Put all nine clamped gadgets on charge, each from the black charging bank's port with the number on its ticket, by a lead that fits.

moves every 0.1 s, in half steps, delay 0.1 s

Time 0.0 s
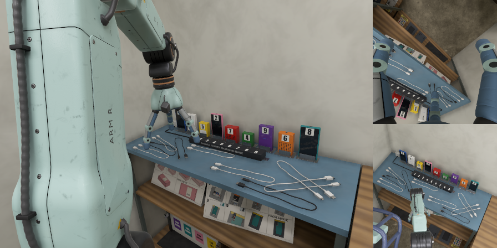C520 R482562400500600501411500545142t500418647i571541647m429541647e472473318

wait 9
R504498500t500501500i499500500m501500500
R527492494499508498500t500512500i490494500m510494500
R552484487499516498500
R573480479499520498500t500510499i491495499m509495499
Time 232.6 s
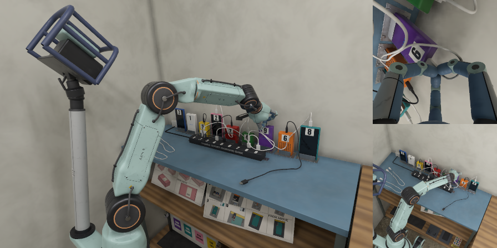C520 R584593489551565557543424548001t500497629i509507632m491507632e474537421

R501504504
R501500504
R501498504
R500498503
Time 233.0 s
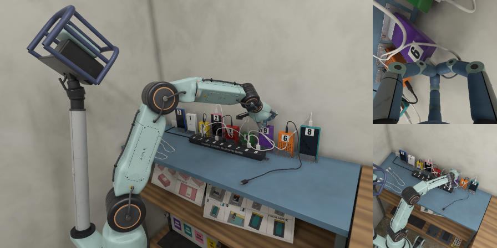C520 R584593490550566556544425549001t500495630i509505632m491505632e474537421

hold
hold
R497492500t500504497i489494491m512494491
R494482494t500499499i495498495m506498495
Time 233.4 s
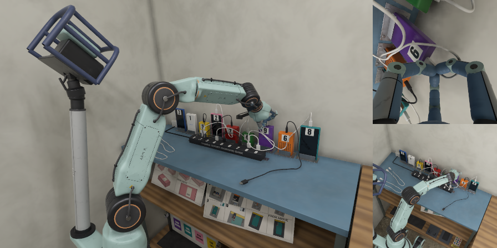C520 R584592490550566556544425549001t500494630i509504632m491504632e474537421

R482470478t500493502i502502499m498502499
R467462460t500491502i505504500m495504500
R453462445499500504500i506504502
R446466435496500507500
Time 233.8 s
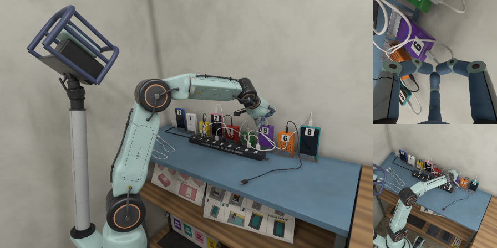C520 R578585482549566556544425549012t500486632i512507632m488507632e466533417

R439476425490500515500
R433488420483500528500
R441512418474502542500
R453536420467506552500
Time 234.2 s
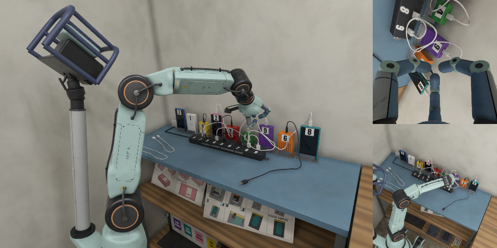C520 R564583465536580548557441557015t500484632i514508633m487508632e458529413

R469556430461508554500
R478564437459508556500
R484564446458510554500
R487566446455512554500
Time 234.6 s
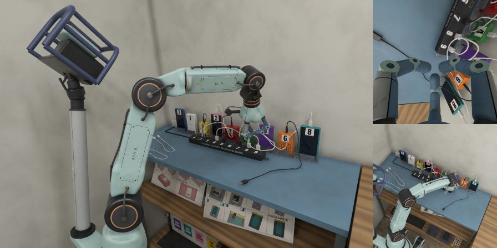C520 R558594452507597525575478563015t500484632i514508633m487508632e467532415

R485566447454514550500
R485564450454516547500
R487564452454516544500
R489564455457514542500
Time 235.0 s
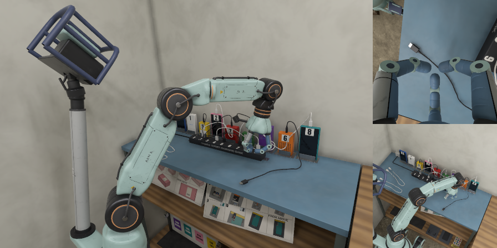C520 R553609439469595490580532551015t500484632i514508633m487508632e490546421

R488558462464512535500
R489548469473510526500
R495528483486504514500
hold
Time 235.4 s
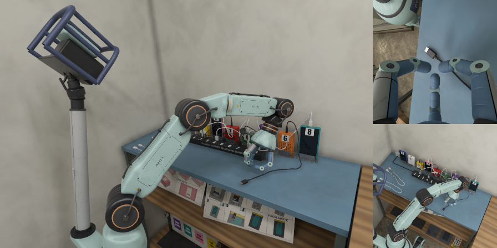C520 R551618432450583476575555537015t500484632i514508633m487508632e499555423

R500502500499500501500
R500500500
R500500500
R497500500
